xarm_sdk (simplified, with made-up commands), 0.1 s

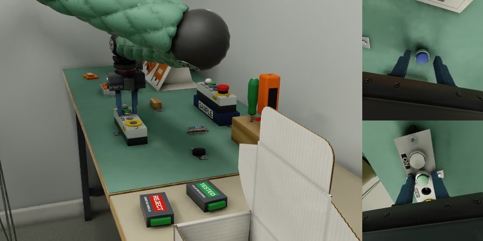R 528 -176 64, 0 0 -100, 93 -37 0, 35. L 797 171 27, 0 0 -100, -37 -93 0, 48. Base. Camera -188 -1269 498, 61 71 -34, 76 -65 0
right.set_servo_cartesian([528.1, -175.7, 63.8, -179.8, 0.1, 68.3])
right.set_gripper_position(270)
left.set_servo_cartesian([797.1, 171.2, 26.5, 179.8, -0.1, -21.5])
left.set_gripper_position(368)
base.move(0.0, 0.0, 0.0)

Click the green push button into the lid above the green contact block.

right.set_servo_cartesian([528.1, -175.9, 63.6, -179.8, 0.1, 68.3])
right.set_gripper_position(306)
left.set_servo_cartesian([797.2, 171.2, 26.4, 179.9, -0.1, -21.5])
